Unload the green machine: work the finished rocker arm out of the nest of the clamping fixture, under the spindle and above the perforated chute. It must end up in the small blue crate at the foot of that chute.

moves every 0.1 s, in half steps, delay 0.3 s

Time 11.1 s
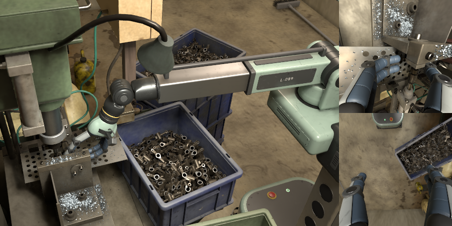C542 R605678659500600501407500463126t500425646i512574647m488574647e622628643 L450747461457588479421452462050t500569645i512502639m488502639e500692480

L511500506
L512498507
L512498507
L512496507
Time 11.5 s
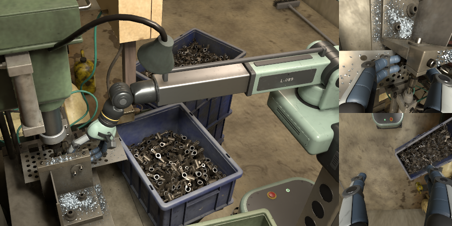C542 R605678659500600501407500463126t500425646i512574647m488574647e622628643 L450748459457588479421452461051t500570645i512502639m488502639e500694479

L512496507
L509494507
L503490510500502500500
L493486512
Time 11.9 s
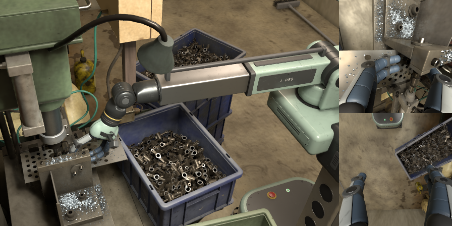C542 R605678659500600501407500463126t500425646i512574647m488574647e622628643 L451748460457588479421452461052t500571645i512502639m488502639e502694480

L485488516
L477494517500504500500
L477504513
L481510508
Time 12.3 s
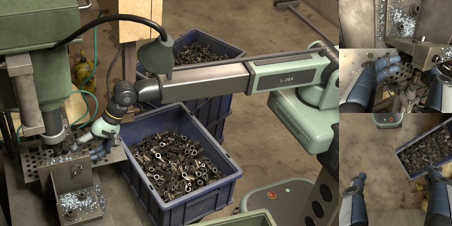C542 R605678659500600501407500463126t500425646i512574647m488574647e622628643 L452747462457588479421452462051t500570645i512502639m488502639e502693481

L488514503501500498500
L493512499
L501508496
L505504494
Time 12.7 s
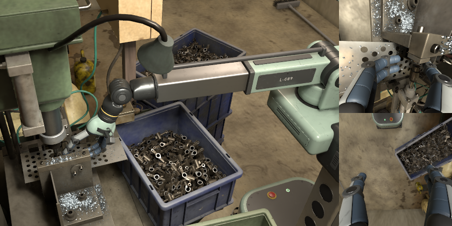C542 R605678659500600501407500463126t500425646i512574647m488574647e622628643 L448748463457588480420452463050t500569645i512502639m488502639e499694482

L511500496
L513498500
L516498502
L515496504
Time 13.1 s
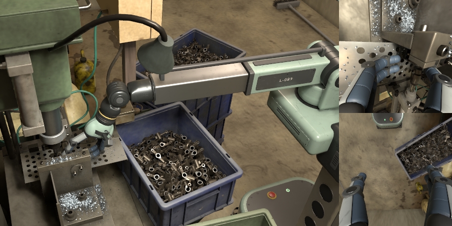C542 R605678659500600501407500463126t500425646i512574647m488574647e622628643 L447750463457588480420453463050t500569645i512502639m488502639e498695482

L516496505
L518496506
L518498506
L518496506
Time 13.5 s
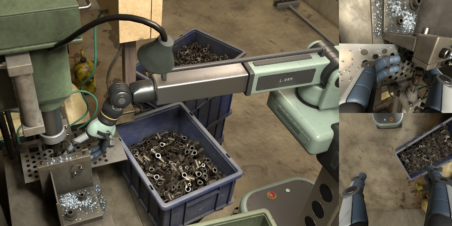C542 R605678659500600501407500463126t500425646i512574647m488574647e622628643 L449750463457588480420453463053t500572644i512502639m488502639e499695482

L515496507
L515494507
L511492506499500502500
L505486504498500503500
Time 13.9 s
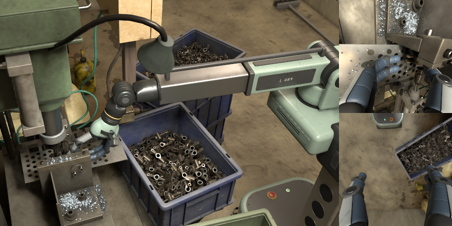C542 R605678659500600501407500463126t500425646i512574647m488574647e622628643 L451750464457588480420453463051t500570645i512502639m488502639e502695483

L502484501495500509500
L503484500494502511500
L506490499495502509500
hold
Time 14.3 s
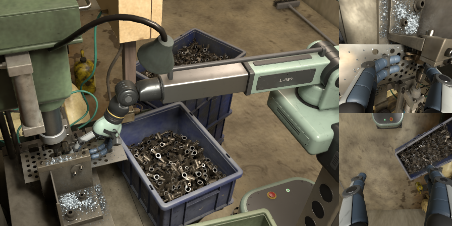C542 R605678659500600501407500463126t500425646i512574647m488574647e622628643 L453749464457588480420452463051t500570645i512502639m488502639e504695483

L503496500
hold
hold
Lt500502502i500490508m500490508
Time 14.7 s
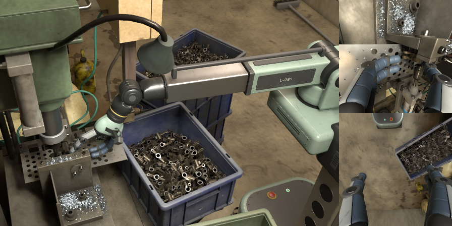C542 R605678659500600501407500463126t500425646i512574647m488574647e622628643 L453748464452585478423448465050t500569645i512502639m488502639e507695484

hold
Lt500504500
Lt500505499
hold
hold
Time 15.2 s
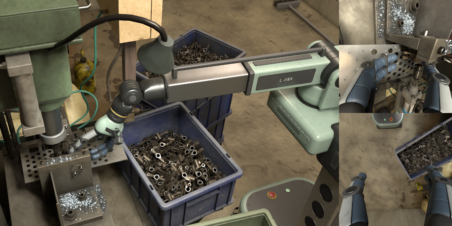C542 R605678659500600501407500463126t500425646i512574647m488574647e622628643 L453748464452585478423447465061t500572647i512494646m488494646e507695484

hold
hold
hold
L499498494496500505500t500494500i500504500m500504500
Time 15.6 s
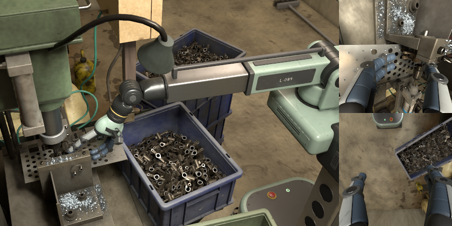C542 R605678659500600501407500463126t500425646i512574647m488574647e622628643 L453748464452585478423447465067t500576645i512492647m488492647e507695484

L497498488494502511500
L493500479491504518500
L488500473486504525500t500490500
L485500473486504527500t500485500
L484498478485502526500t500485500
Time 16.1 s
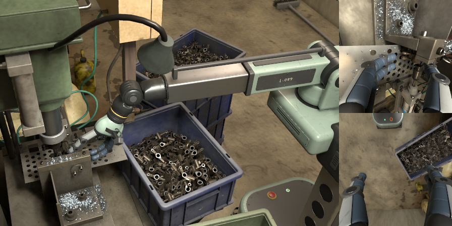C542 R605678659500600501407500463126t500425646i512574647m488574647e622628643 L453748463451584477424445466060t500572646i512494647m488494647e507695484

L490496487491502518500t500487500
Lt500489500
Lt500491500
L500494500499500502500t500493500
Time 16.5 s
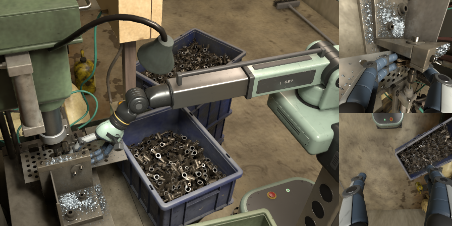C542 R605678659500600501407500463126t500425646i512574647m488574647e622628643 L450748459439574472431433472045t500558646i512496647m488496647e511700483

Lt500495500
L502492501t500495500
hold
L503492502i500503499m500503499
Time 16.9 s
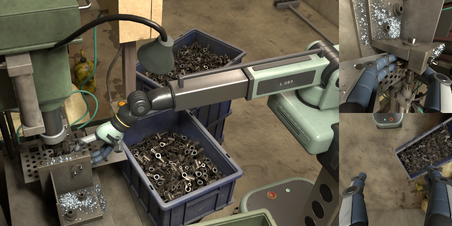C542 R605678659500600501407500463126t500425646i512574647m488574647e622628643 L449748458436571471434430473034t500547646i512496647m488496647e512702483

L502490501t500496499i500505498m500505498
L502490501t500495499i500506498m500506498
L502490501t500495499i500503498m500503498
L502490501t500494500
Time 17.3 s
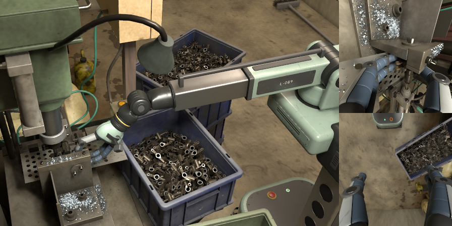C542 R605678659500600501407500463126t500425646i512574647m488574647e622628643 L449747458436571471434430474029t500543646i512496647m488496647e513701483

Lt500494500i500505499m500505499
Lt500494499i500505499m500505499
Lt500494499i500506498m500506498
L503496502t500492499i500506498m500506498
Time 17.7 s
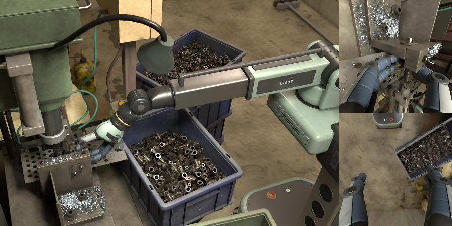C542 R605678659500600501407500463126t500425646i512574647m488574647e622628643 L449746458436571471434430474020t500538645i512501644m488501644e512701483

Lt500491499
Lt500490498m500506497
L502496501t500490498i500506497m500507496
Lt500489498i500506496m500508495
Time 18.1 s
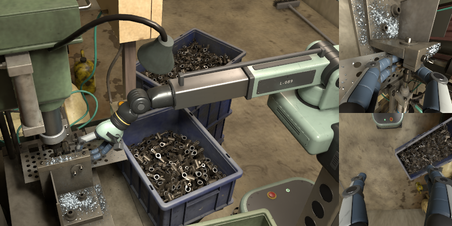C542 R605678659500600501407500463126t500425646i512574647m488574647e622628643 L449746458436571471434430474015t500535645i512504645m488503645e512700483

L502496501t500489498i500507496m500509495
L503494502t500488498
L503492502t500487497m500510494
L505490504
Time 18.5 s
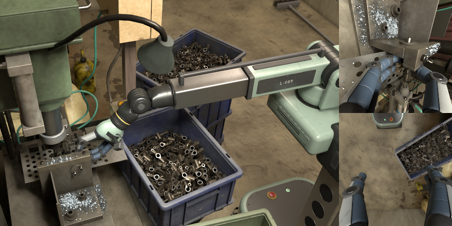C542 R605678659500600501407500463126t500425646i512574647m488574647e622628643 L449745458436571471434429474013t500534645i512505645m488503645e513700483

L505490504
hold
hold
hold
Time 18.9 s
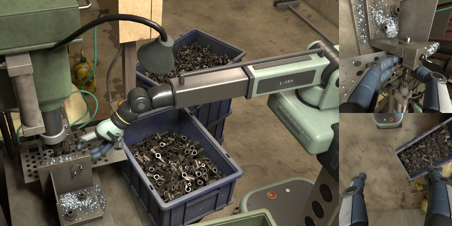C542 R605678659500600501407500463126t500425646i512574647m488574647e622628643 L449745458436571471434429474011t500533645i512506644m488504645e513700483

L502494507
L503494512500502500500
L507492521
L516490525501502498500
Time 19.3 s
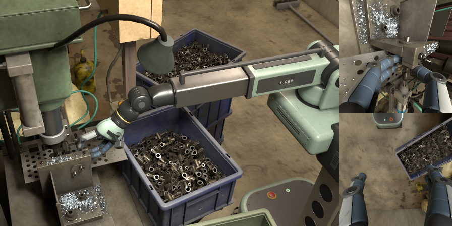C542 R605678659500600501407500463126t500425646i512574647m488574647e622628643 L450744459436571471434430474010t500533644i512506644m488504645e513699483

L535486530504502498500
L556482533505500494500m500511493
L580478537506500492500
L599474541507500488500
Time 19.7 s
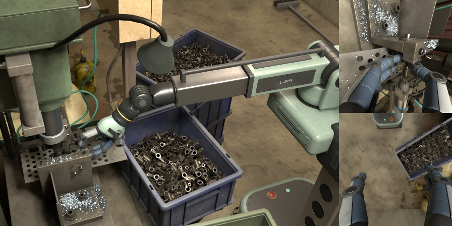C542 R605678659500600501407500463126t500425646i512574647m488574647e622628643 L450743461436571471434430474009t500531644i512507644m488504645e514698485

L615476544508498486500t500492499i500502499m500509495
L625482544508498483500
L631492546509498482500
L633500544510498480500
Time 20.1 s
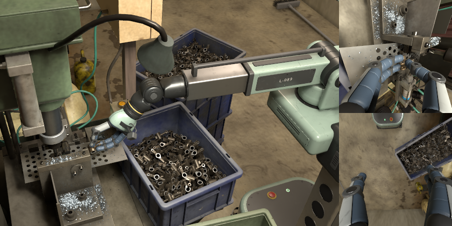C542 R605678659500600501407500463126t500425646i512574647m488574647e622628643 L461741466438574474431433472005t500529644i512508643m488506643e523695489

L625512541509498479500
L614520535509498479500t500491498
L595526528506500482500
L576528523507500485500
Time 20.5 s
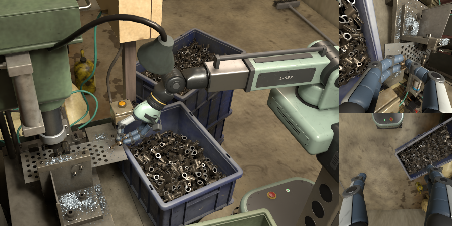C542 R605678659500600501407500463126t500425646i512574647m488574647e622628643 L482739474446581477426441468005t500529644i512508643m488506644e539690494

L553524516
L533520510m500510494
L518512506502500497500
hold
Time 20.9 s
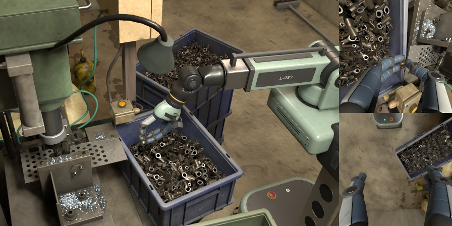C542 R605678659500600501407500463126t500425646i512574647m488574647e622628643 L499744479455587480420450466005t500528644i512508643m488505644e551691497

hold
hold
hold
L506498492499498502500
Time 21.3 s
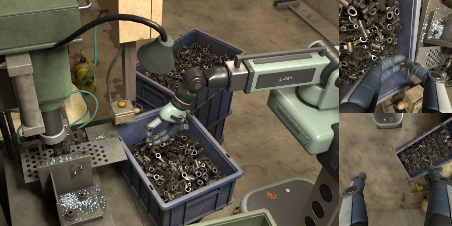C542 R605678659500600501407500463126t500425646i512574647m488574647e622628643 L503747480457588482419453465005t500528644i512508643m488506644e554692498

L515502481499496502500
L527510465498492503500
L537518455498490503500
L542530449496488505500
L541540451496488505500
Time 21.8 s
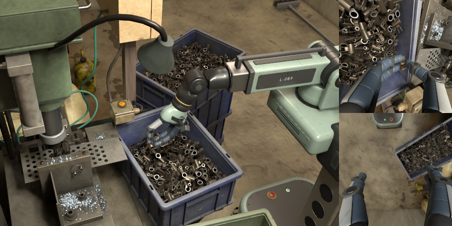C542 R605678659500600501407500463126t500425646i512574647m488574647e622628643 L504747479457588481420453464005t500528644i512508643m488506644e554692497

L533546460
L525546471498494503500
L516538482
L512528491499498502500
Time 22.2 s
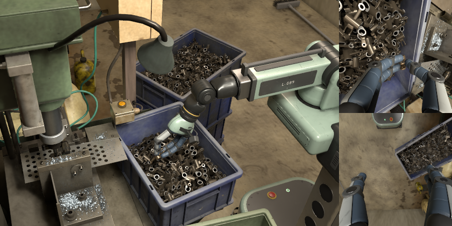C542 R606678659500600501407500463126t500425646i512574647m488574647e622628643 L510752470456587477423450460005t500528644i512508643m488506644e560697493

hold
hold
L502500501
hold
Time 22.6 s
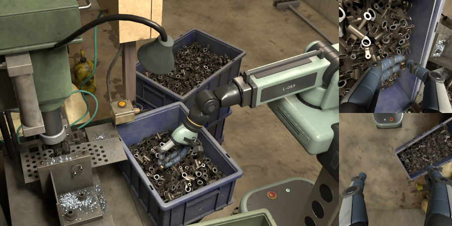C542 R605678659500600501407500463126t500425646i512574647m488574647e622628643 L513759467456586475424449459005t500528644i512508643m488506644e563702491

hold
Li500501499
L502500501
L502504501
L502508501
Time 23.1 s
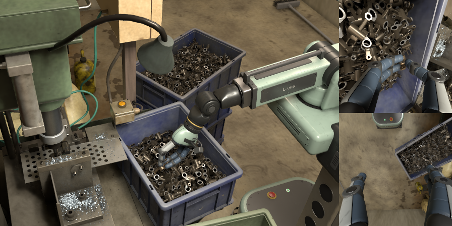C542 R605678659500600501407500463126t500425646i512574647m488574647e622628643 L513760467455586475425449459005t500528644i512508643m488506644e563703491

L502510501
L502512501
L502512501
hold
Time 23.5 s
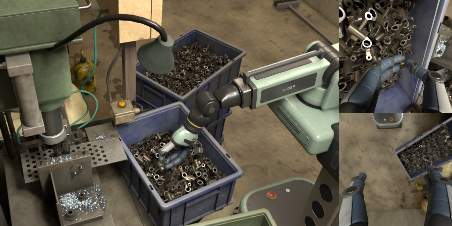C542 R606678659500600501407500463126t500425646i512574647m488574647e622628643 L513760467455586475425449459005t500528644i512508643m488505644e563704491

L500494500
hold
hold
hold
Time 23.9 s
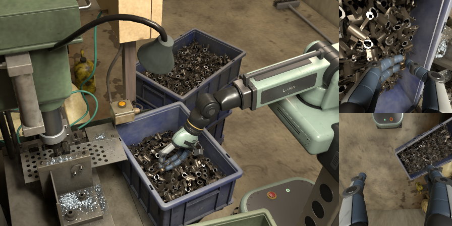C542 R606678659500600501407500463126t500425646i512574647m488574647e622628643 L513762467455586475425449459005t500528644i512508643m488506643e564705491

hold
hold
hold
hold
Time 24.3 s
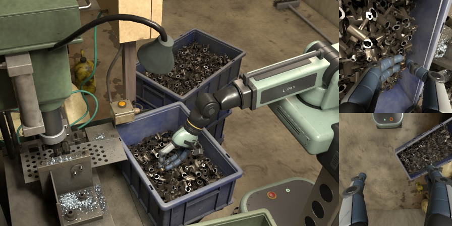C542 R606678659500600501407500463126t500425646i512574647m488574647e622628643 L513761467455586475425449459005t500528645i512508643m488506643e563705491

hold
hold
Lt500491497i500501500
hold
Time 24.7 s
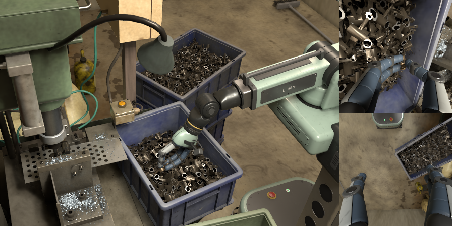C542 R606678659500600501407500463126t500425646i512574647m488574647e622628643 L513761467456586475425449459005t500528645i512508643m488506643e563705491

hold
hold
hold
hold
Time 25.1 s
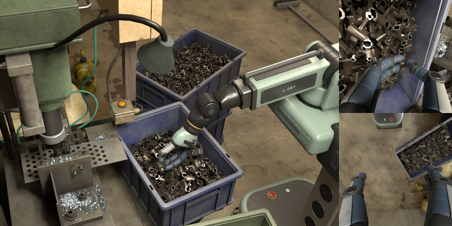C542 R606678659500600501407500463126t500425646i512574647m488574647e622628643 L513761467456586475425449459005t500528644i512508643m488506643e563705491

hold
hold
hold
hold
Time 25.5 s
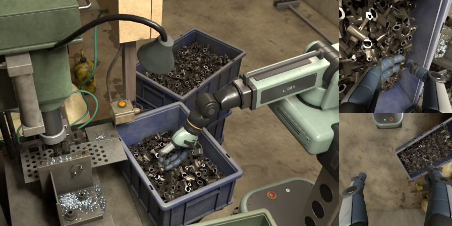C542 R606678659500600501407500463126t500425646i512574647m488574647e622628643 L513761467456586475425449459005t500528644i512508643m488506643e563705491

hold
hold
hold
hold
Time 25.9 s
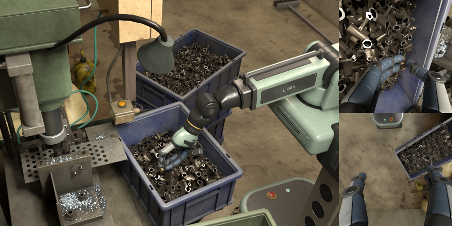C542 R606678659500600501407500463126t500425646i512574647m488574647e622628643 L513761467456586475425449459005t500528644i512508643m488506643e563705491

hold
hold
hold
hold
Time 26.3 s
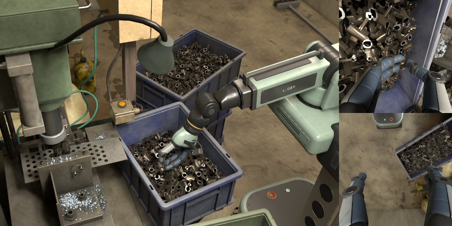C542 R606678659500600501407500463126t500425646i512574647m488574647e622628643 L513761467456586475425449459005t500528644i512508643m488506643e563705491

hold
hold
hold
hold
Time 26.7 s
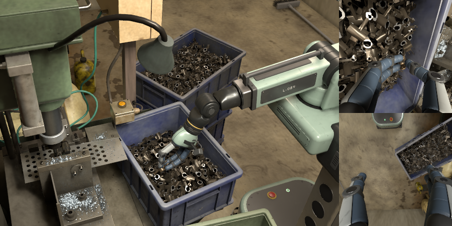C542 R606678659500600501407500463126t500425646i512574647m488574647e622628643 L513761467456586475425449459005t500528644i512508643m488506643e563705491

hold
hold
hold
Li500500501
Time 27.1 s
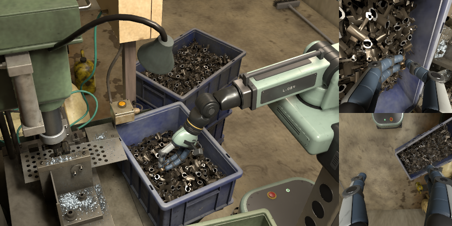C542 R606678659500600501407500463126t500425646i512574647m488574647e622628643 L513761467456586475425449459005t500528644i512508643m488506643e563705491

hold
hold
hold
hold
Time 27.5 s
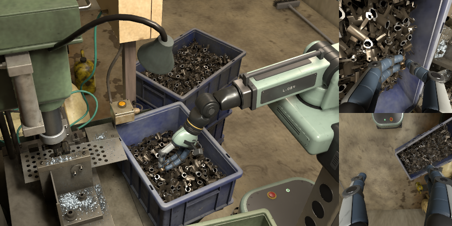C542 R606678659500600501407500463126t500425646i512574647m488574647e622628643 L513761467456586475425449459005t500528644i512508643m488506643e563705491

hold
hold
hold
L500498503t500494498m500507496
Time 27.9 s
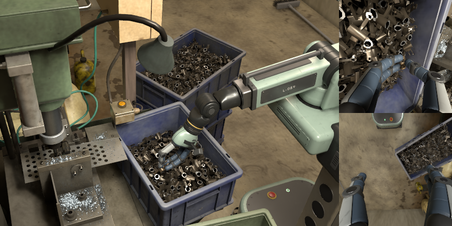C542 R606678659500600501407500463126t500425646i512574647m488574647e622628643 L513761467456586475425449459005t500528644i512508644m488506643e563705491

L503498502502500501500t500499500m500502499
L505498504503500500500t500502500i500498500m500498500
L508500503502498497500t500503500i500496500m500496500
L509500505504498495500t500506500i500489501m500490500
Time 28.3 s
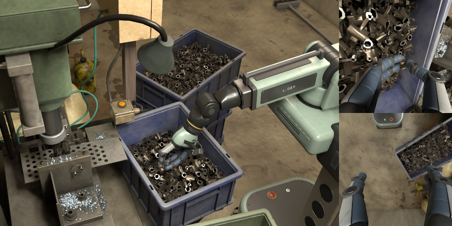C542 R606678659500600501407500463126t500425646i512574647m488574647e622628643 L513761467456586475425449459005t500528644i512508644m488506644e563705491

L512498504503498492500t500519500i500470502m500469501
L515496507505498491500t500514501i500466503m500467503
L517494508505498491500t500507501i500471502m500473502
L517488508506498489500t500496501i500483501m500485501
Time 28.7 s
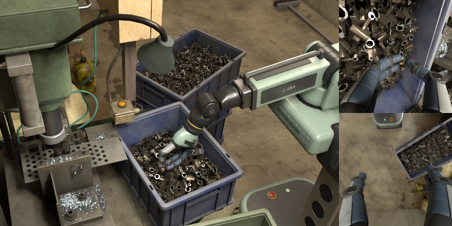C542 R606678659500600501407500463126t500425646i512574647m488574647e622628643 L514762468457587476424450457012t500532644i512504644m488502644e563704491

L517478508506498489500t500492500i500492500
L516464505507498488500t500491500m500497500
L516450505507498488500t500493500m500499500
L514434505506498489500
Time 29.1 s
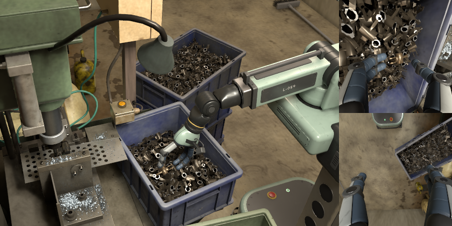C542 R606678659500600501407500463126t500425646i512574647m488574647e622628643 L516761469461590478422456455056t500543646i512471647m488470646e563703491

L514422505506498489500
L511412506506498492500
L509410505505498494500
L508416503504498495500
